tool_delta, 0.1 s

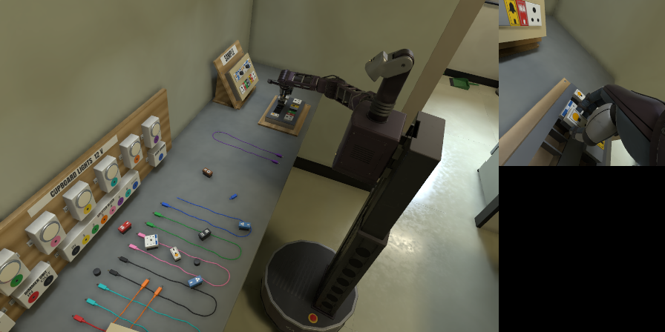R 276 930 1510, 0 100 0, 35 0 93, 17, tips 13 24 104, 21 54 105, 5 54 105, -9 36 47, -18 35 42. Base. Camera 1026, 7 70 71, 99 -10 0

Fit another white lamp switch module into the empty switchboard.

R500500503500500499485t500511497i499496499m500494498r500499500l500500500 B500500500
